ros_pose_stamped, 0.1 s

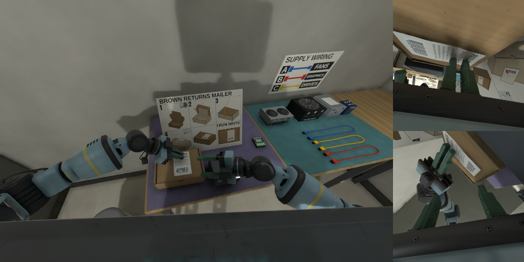R 372 -35 135, 22 92 -32, -49 -18 -85, 64. L 457 58 81, 10 -71 -70, 99 14 -1, 9. Base. Head -2 48. Camera 134 -3 607, 67 -2 -74, -3 -100 0
right_pose: {position: {x: 0.3717, y: -0.0346, z: 0.1349}, orientation: {x: -0.765, y: 0.273, z: 0.064, w: 0.580}}
right_gripper: {position: 0.0642}
left_pose: {position: {x: 0.4568, y: 0.0578, z: 0.0810}, orientation: {x: 0.602, y: 0.698, z: -0.256, w: 0.291}}
left_gripper: {position: 0.0089}
base: {forward: 0.0000, left: 0.0000, turn_left: 0.000}
head: {pan: -0.035, tilt: 0.837}

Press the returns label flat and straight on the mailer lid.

right_pose: {position: {x: 0.3664, y: -0.0618, z: 0.1473}, orientation: {x: -0.774, y: 0.192, z: 0.096, w: 0.596}}
right_gripper: {position: 0.0698}
left_pose: {position: {x: 0.4539, y: 0.0578, z: 0.0901}, orientation: {x: 0.602, y: 0.700, z: -0.256, w: 0.287}}
left_gripper: {position: 0.0094}
base: {forward: -0.0002, left: 0.0000, turn_left: 0.000}
